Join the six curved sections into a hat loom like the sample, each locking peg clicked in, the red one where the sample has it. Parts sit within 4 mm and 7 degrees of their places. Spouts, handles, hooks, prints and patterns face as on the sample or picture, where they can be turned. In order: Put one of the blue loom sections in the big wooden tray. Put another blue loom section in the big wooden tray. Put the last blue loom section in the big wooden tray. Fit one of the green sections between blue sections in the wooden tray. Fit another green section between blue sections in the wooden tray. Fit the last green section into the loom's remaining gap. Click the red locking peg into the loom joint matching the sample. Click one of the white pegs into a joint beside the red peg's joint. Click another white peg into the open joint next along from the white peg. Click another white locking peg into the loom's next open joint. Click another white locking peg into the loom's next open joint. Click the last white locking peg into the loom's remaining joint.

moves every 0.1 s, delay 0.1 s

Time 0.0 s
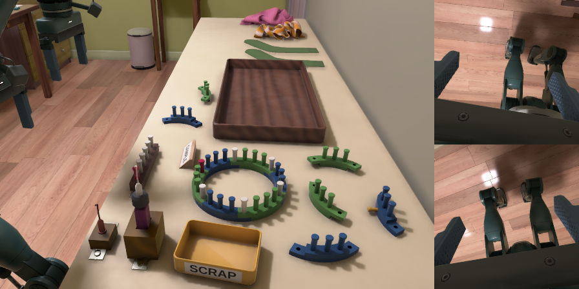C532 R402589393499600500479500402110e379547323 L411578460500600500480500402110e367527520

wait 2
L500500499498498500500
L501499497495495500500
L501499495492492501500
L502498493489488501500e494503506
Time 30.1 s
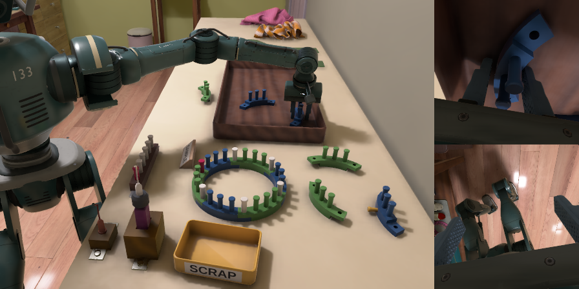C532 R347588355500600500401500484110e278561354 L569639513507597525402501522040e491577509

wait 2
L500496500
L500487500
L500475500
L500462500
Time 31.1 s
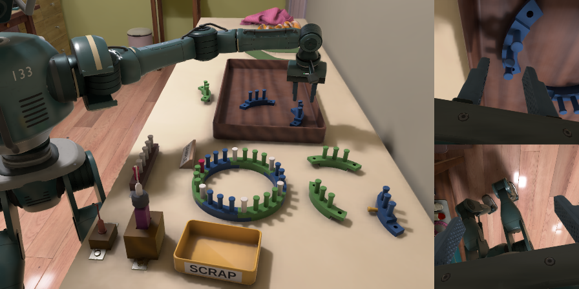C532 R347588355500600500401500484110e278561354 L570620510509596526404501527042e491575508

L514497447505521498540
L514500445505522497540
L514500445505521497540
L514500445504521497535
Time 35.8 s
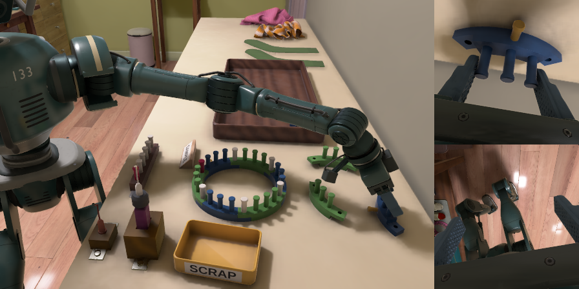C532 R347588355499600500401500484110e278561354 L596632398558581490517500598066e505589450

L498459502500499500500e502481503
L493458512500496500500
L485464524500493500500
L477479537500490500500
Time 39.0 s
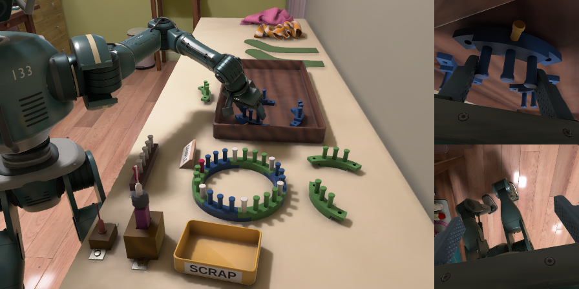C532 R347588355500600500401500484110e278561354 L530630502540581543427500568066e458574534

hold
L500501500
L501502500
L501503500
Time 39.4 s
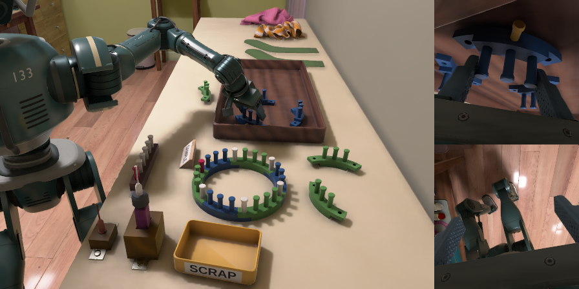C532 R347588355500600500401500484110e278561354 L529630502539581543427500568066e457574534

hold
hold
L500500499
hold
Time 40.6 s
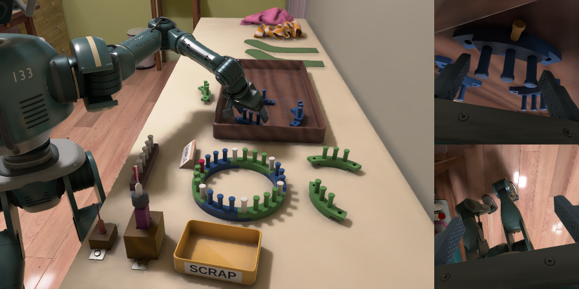C532 R347588355500600500401500484110e278561354 L530631502539581543427500568084e458574534

L500471498e499497500
L501463493499498501500e507500497
L506471477496492503500e528499487
L512485460493486505500e547488474
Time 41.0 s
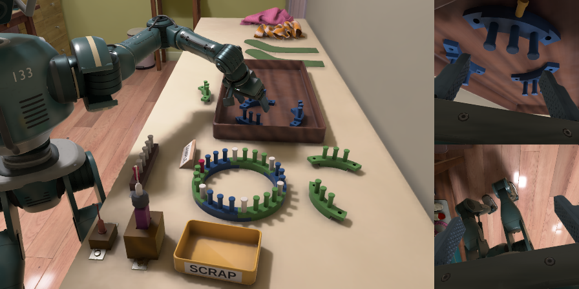C532 R347588355500600500401500484110e278561354 L530620501539582543426500567084e458573534

L516496450492483506500e553484466
L516500448492482505463e549484462
L515502448491482504500e543490461
L515502448490483504500
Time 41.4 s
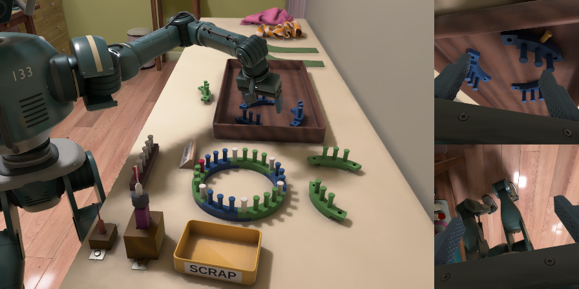C532 R347588355500600500401500484110e278561354 L536616482522589541413500549080e478568521

L515503448490483504500
L516504448490483503500
L516504448490483502500
L516504448489483501500
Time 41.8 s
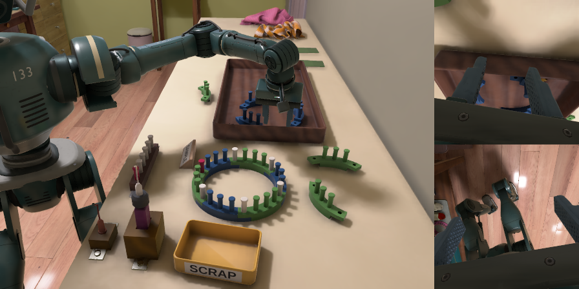C532 R347588355500600500401500484110e278561354 L542617460507595531403499524047e494573504

L517505447489483500500
L517506447489482500500
L518506447489482499500e513513459
L518506448490483498500e510508459
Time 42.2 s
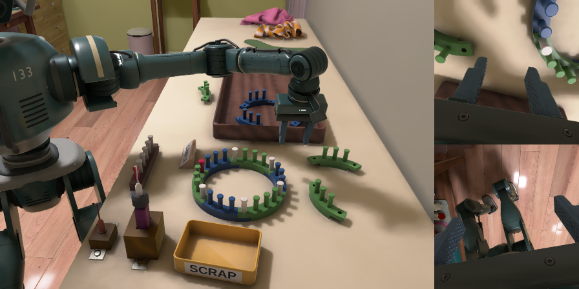C532 R347588355500600500401500484110e278561354 L548619437499599517400499499047e503581486

L517505452491485497500
L515505458492486497500
L511507470494490498500
L507508482496494498500
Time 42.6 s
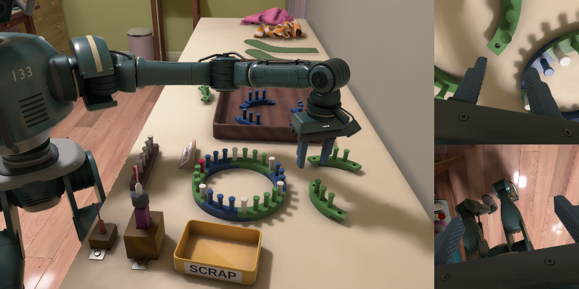C532 R347588355500600500401500484110e278561354 L555621417499600503403500475047e506585469

L504505492
hold
hold
hold
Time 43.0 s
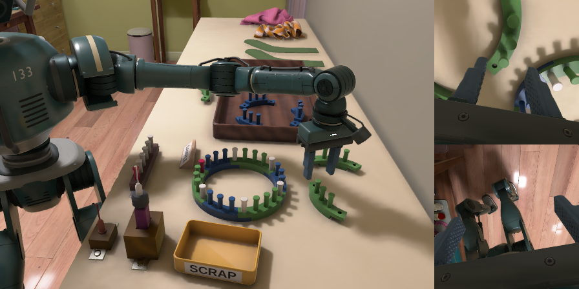C532 R347588355500600500401500484110e278561354 L557624412500600500405500470047e506586465

L501506497500500500494
L503513493
L504520489
L505524487
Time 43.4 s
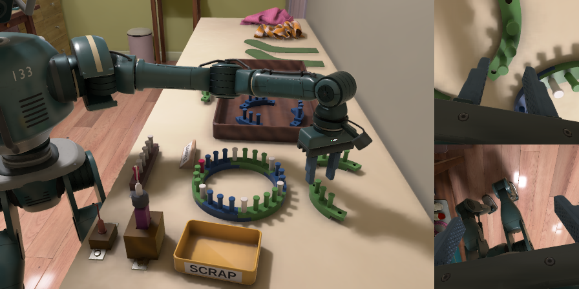C532 R347588355500600500401500484110e278561354 L558627410500600500405500470041e506586464

L504525490
L502524494
L501521497
L500517499
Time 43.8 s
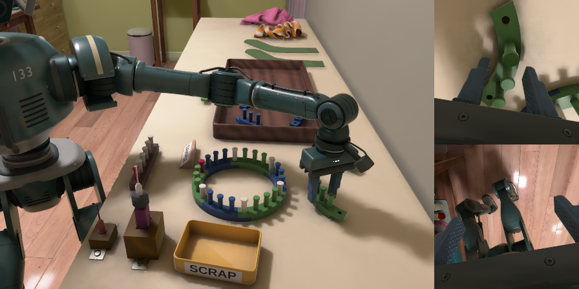C532 R347588355500600500401500484110e278561354 L559637406500600500405500470041e506590460

L500509500
hold
hold
L500500500499500500460
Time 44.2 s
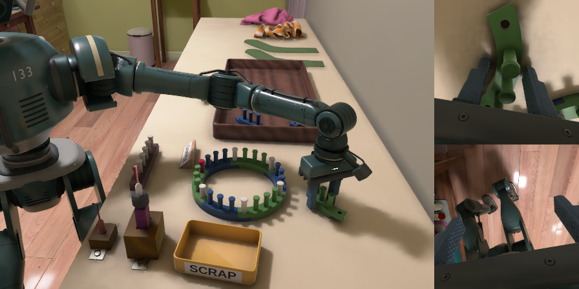C532 R347588355500600500401500484110e278561354 L559641406500600500405500470041e506591460

L500500500500500500460
L500500500500500500463
hold
hold
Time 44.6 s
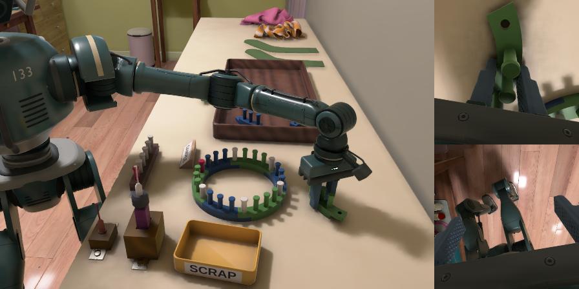C532 R347588355500600500401500484110e278561354 L559641406500600499405500470025e506591460

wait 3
L500491500
L500481500
L500468500
L500460502500499500500
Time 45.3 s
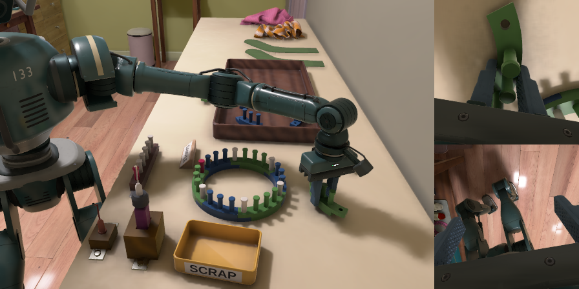C532 R347588355499600500401500484110e278561354 L559637406500600499405500470025e506590460

L499458513500493501500
L497464527500486501500
L496477541500479500500
L495489550501474500500
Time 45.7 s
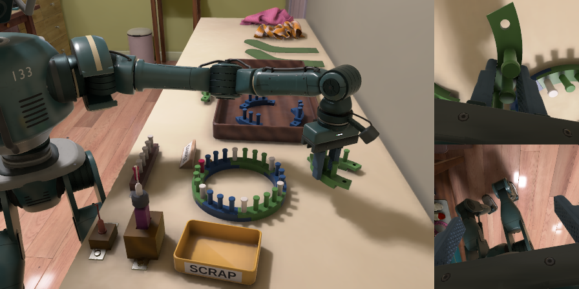C532 R347588355500600500401500484110e278561354 L559621411500600499408500461025e506585463

L495495554500472500500
L495496554500472500500
L495496554500472501500
L495497554500472501500
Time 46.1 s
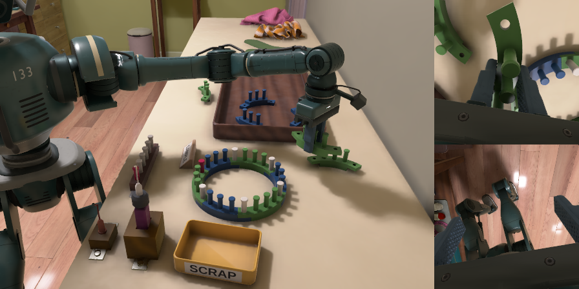C532 R347588355500600500401500484110e278561354 L557618434501600499430500428025e503582484

L495498554500472500500e481481542
L495498554500472500500e480485537
L495499554500471500500e478486534
L496501554500472500500
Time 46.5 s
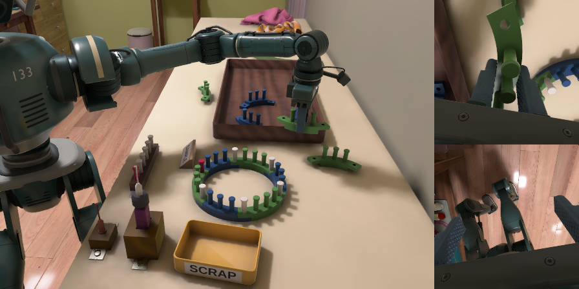C532 R347588355500600500401500484110e278561354 L555617456501600500465500406025e495574502

L495501554500472500500
L495501553500472500500
L496503549500474500500
L496506543500478500500
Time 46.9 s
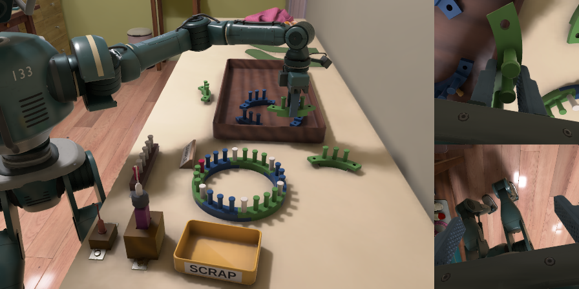C532 R347588355500600500401500484110e278561354 L553617479501600500506499400025e486569514

L498515529500486500500
L499524514500493500500
L500529505
L500529501
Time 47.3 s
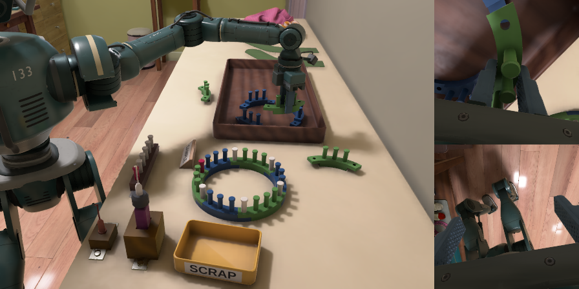C532 R347588355500600500401500484110e278561354 L552624492501600499529499404025e481568519

L500526500500500500500
L500521499
L500511500
L500503500
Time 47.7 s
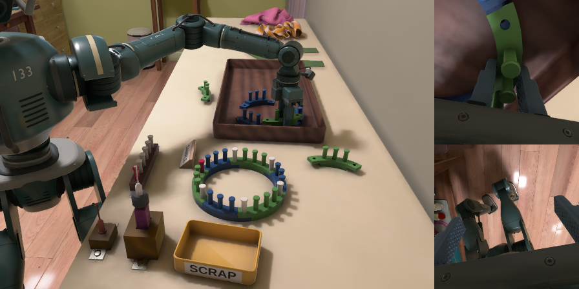C532 R347588355500600500401500484110e278561354 L552635493500600499530499404025e481569518

hold
hold
L500501500
L500503500
L500505500
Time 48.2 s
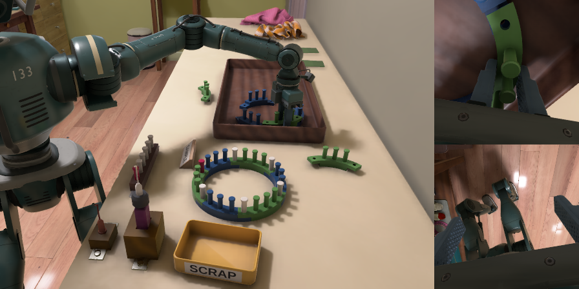C532 R347588355500600500401500484110e278561354 L552636493500600499529499404025e481569518

L500506500
L499505501
L499504502
L499503503
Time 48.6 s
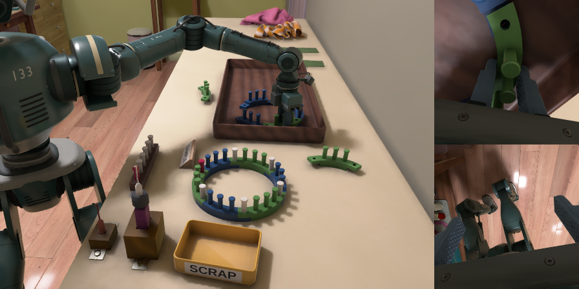C532 R347588355500600500401500484110e278561354 L552638493500600499529499404025e482570518

hold
L500501502
hold
hold
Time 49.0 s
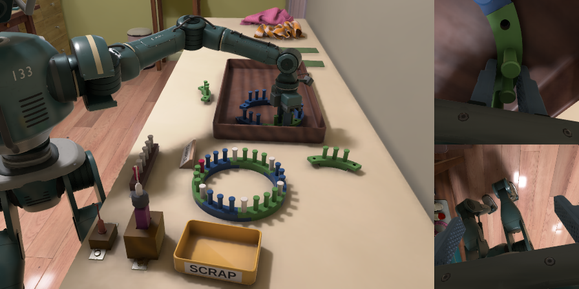C532 R347588355500600500401500484110e278561354 L552639494500600499529499404025e481570518

hold
L500500500501500500517
hold
L499500500500500500500
hold
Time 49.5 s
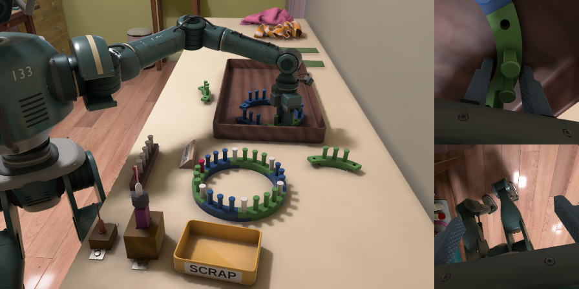C532 R347588355500600500401500484110e278561354 L552639494500600500529500404038e481570518

L500497500
L500489500
L500478500
L500464500
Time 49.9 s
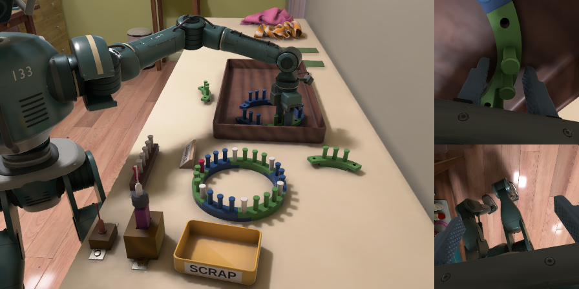C532 R347588355500600500401500484110e278561354 L552637494500600500529500404042e481569519

L502457496500502499500
L507461483501507497500
L514473468501513495500
L520490455502519493500
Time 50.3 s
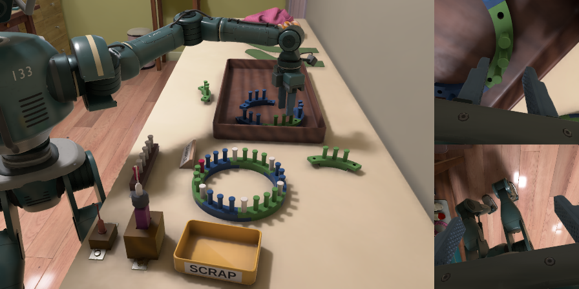C532 R347588355500600500401500484110e278561354 L553621491503600500526500403042e481567518

L522502449501522491506
L523506446500523491500
L523505447500522491500
L522505450499521491500
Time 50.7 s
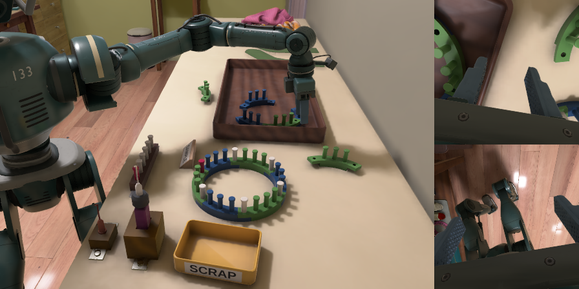C532 R347588355500600500401500484110e278561354 L561620471514599499496500400048e489569510

L518506457498518492500
L512508471498512494500
L507509483499507497500
L503505493
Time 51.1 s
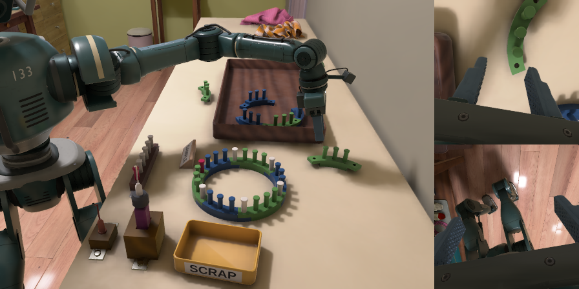C532 R347588355500600500401500484110e278561354 L569622453524597492470500404048e495574502

hold
hold
hold
hold
L505505499500500500494
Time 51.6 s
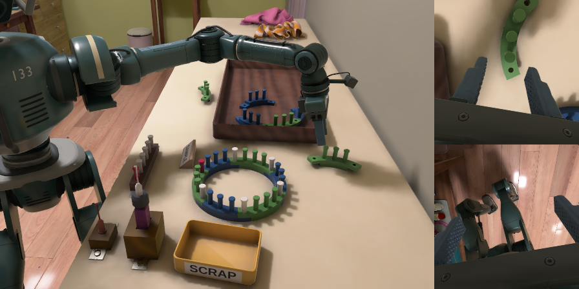C532 R347588355500600500401500484110e278561354 L569624451524597492468500405048e496574501

L511511497
L518519494
L521523493
L518525494500500499500
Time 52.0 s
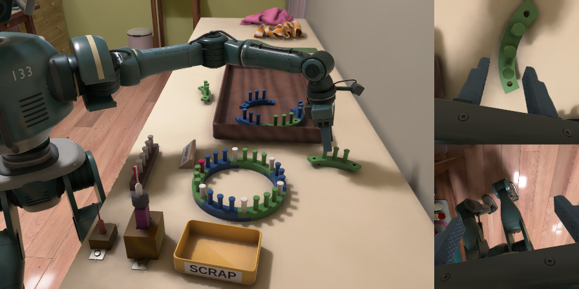C532 R347588355500600500401500484110e278561354 L575629449524597491468500405042e498577497

L511524497
L505521499
L501517500
L500510500
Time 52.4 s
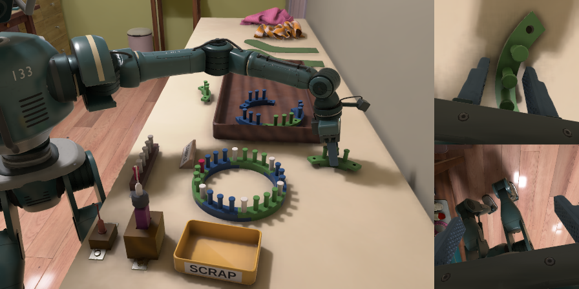C532 R347588355500600500401500484110e278561354 L579639448525597491468500405042e501580491

hold
hold
L500499500500500500460
L500500499500500500460
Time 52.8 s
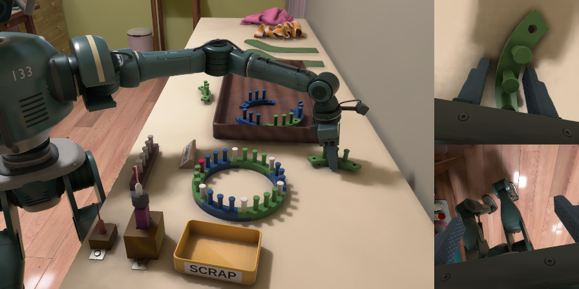C532 R347588355500600500401500484110e278561354 L579641448525596491468500405042e501580491

L500500499500500500461
hold
hold
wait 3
L500493500
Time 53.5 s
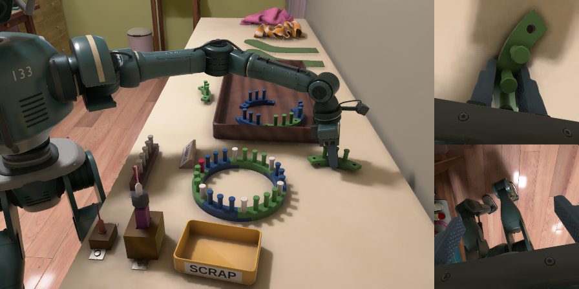C532 R347588355500600500401500484110e278561354 L579641448525596491468500405025e501580491

L500484500
L500473501
L499465500
L499462500
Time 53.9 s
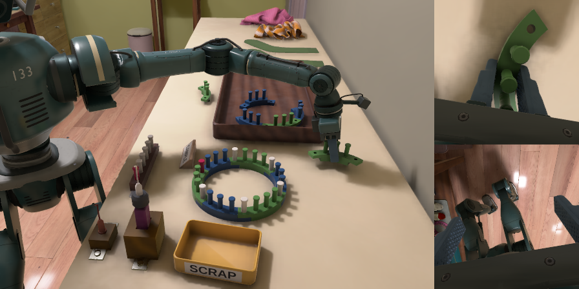C532 R347588355499600500401500484110e278561354 L579635448525596492468500405025e501580492

L500463500
L500471500
L500480500
L500490500
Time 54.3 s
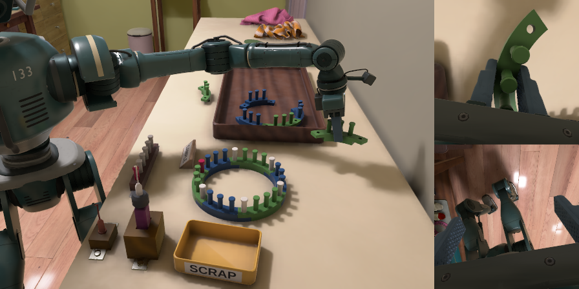C532 R347588355500600500401500484110e278561354 L579619448525596491468500405025e501579491

hold
hold
hold
B498501501
B492506505
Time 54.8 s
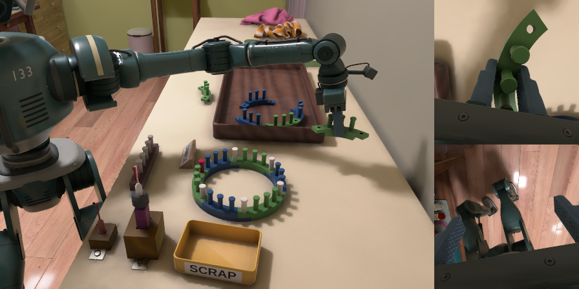C532 R347588355500600500401500484110e278561354 L579617448525596492468500405025e501579490

B483512512
B473519518
B465524523
B459528526
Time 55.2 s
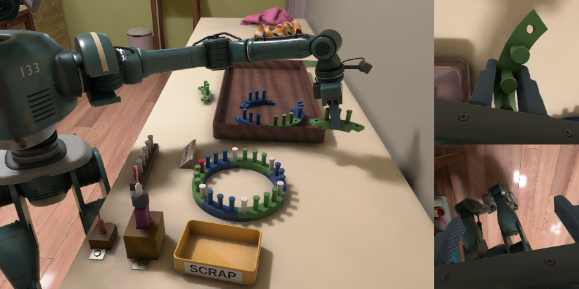C532 R351588362500600501402500481110e282561359 L580617462525596493471500404025e501579501

B455531530
B451533532
B450534533
B450534533
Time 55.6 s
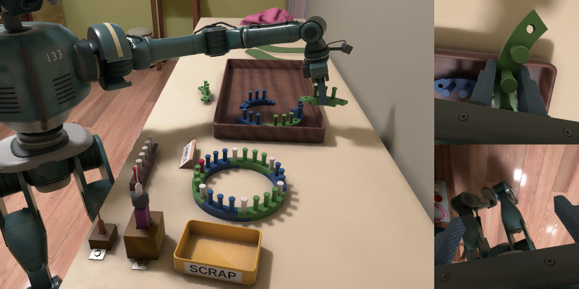C532 R361588383499600500404500472110e293561374 L581617502526596495479500402025e499579535

B453532531
B457529528
B463525524
B471521520
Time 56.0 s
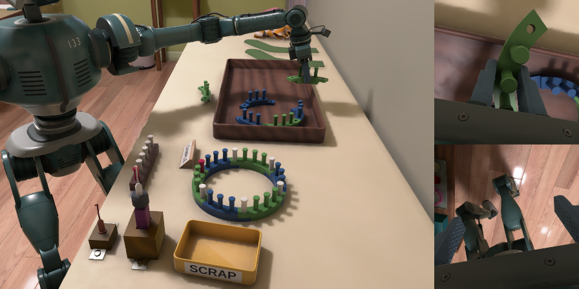C532 R370588407499600500407499464110e303561392 L578617546526596497488500401025e494579571

B479515515
B488509509
hold
hold
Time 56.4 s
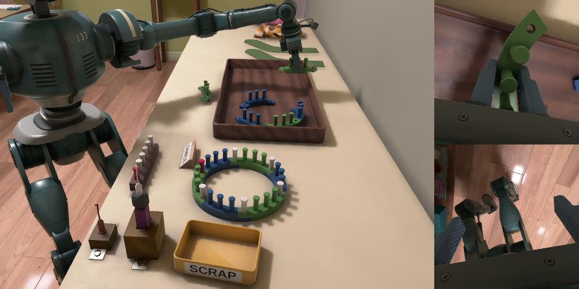C532 R374588419499600500409499459110e308561400 L576617567526596498493500400025e490579588

hold
hold
hold
hold
